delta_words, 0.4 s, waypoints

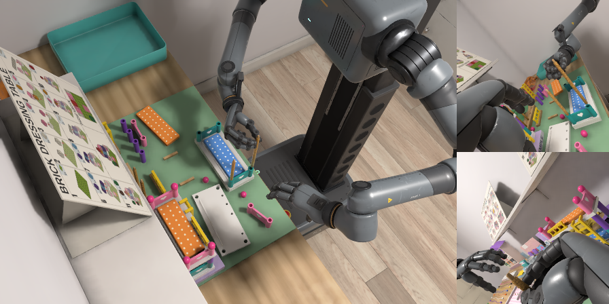R 147 1182 725, 73 1 -68, -68 -1 -73, 4, tips 16 35 123, 24 55 125, 6 55 124, -14 43 56. L 244 1158 523, -27 94 21, 74 34 -58, 96, tips 17 13 122, 29 -106 123, 6 -107 125, -18 -107 121. Base. Camera 1415, 5 86 50, 100 -6 0

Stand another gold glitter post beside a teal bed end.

R left 2 down 9 tipaway 0 close 4t502516494i499491496m500492496r500500500 L right 0 tipaway 0
